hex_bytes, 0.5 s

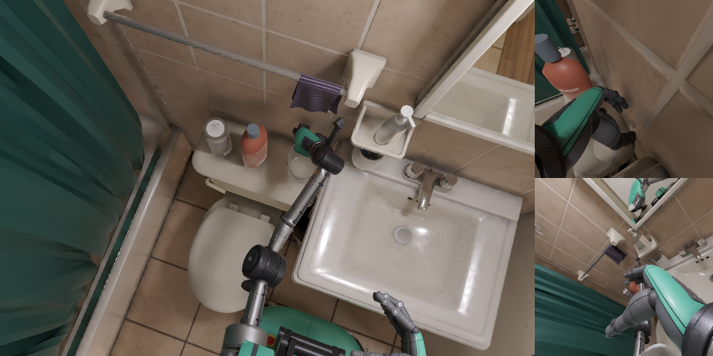R 194 866 -82, -89 10 45, 46 14 88, 96, tips 15 -12 123, 21 106 124, 4 106 125, -13 107 122, -28 104 102. L 150 1291 444, 35 85 38, 87 -15 -47, 47, tips 15 -16 124, 24 -78 125, 6 -77 125, -10 -40 66, -21 -39 60. Camera 2189, 0 97 23, 100 0 0

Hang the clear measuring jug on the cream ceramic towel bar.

8008008008008008000008008008008008008008008008008008008008008008007377CE9907F481E7FF834800800800800800800800800800800800800800800800
